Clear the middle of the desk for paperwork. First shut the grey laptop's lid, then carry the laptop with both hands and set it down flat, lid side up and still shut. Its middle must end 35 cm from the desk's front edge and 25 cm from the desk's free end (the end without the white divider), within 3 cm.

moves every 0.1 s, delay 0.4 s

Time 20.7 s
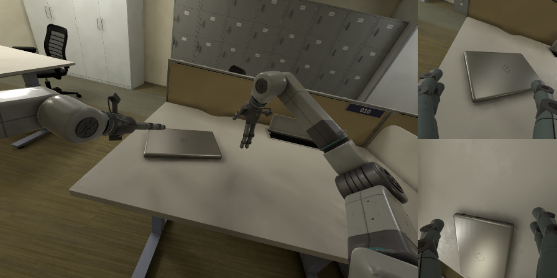C532 R551581407492594534525535410126t500425645i512574647m488574647e613561321 L458576375525548584596474487126t500575645i512426647m488426647e404540240

hold
hold
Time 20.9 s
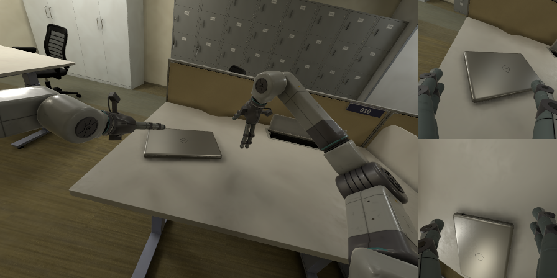C532 R551581407492594534525535410126t500425645i512574647m488574647e613561321 L458576375525548584596474487126t500575645i512426647m488426647e404540240

hold
hold
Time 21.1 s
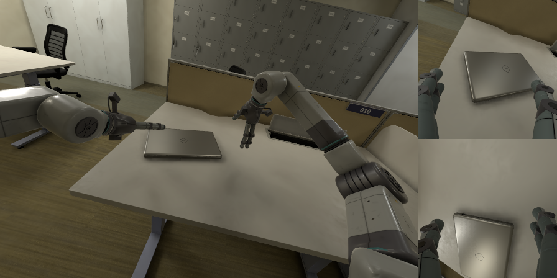C532 R551581407492594534525535410126t500425645i512574647m488574647e613561321 L458576375525548584596474487126t500575645i512426647m488426647e404540240

hold
hold
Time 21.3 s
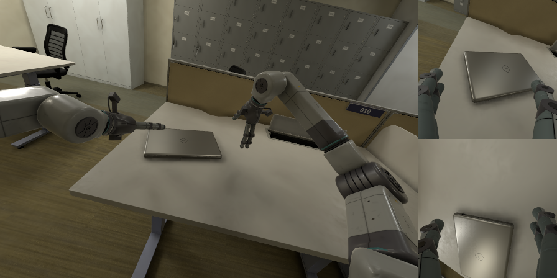C532 R551581407492594534525535410126t500425645i512574647m488574647e613561321 L458576375525548584596474487126t500575645i512426647m488426647e404540240

hold
hold
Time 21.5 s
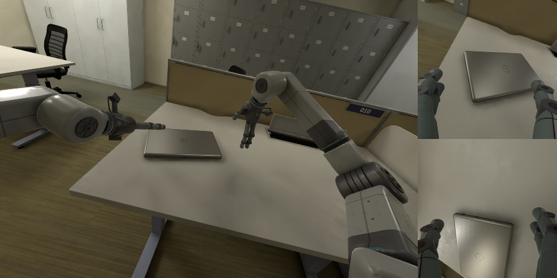C532 R551581407492594534525535410126t500425645i512574647m488574647e613561321 L458576375525548584596474487126t500575645i512426647m488426647e404540240

done
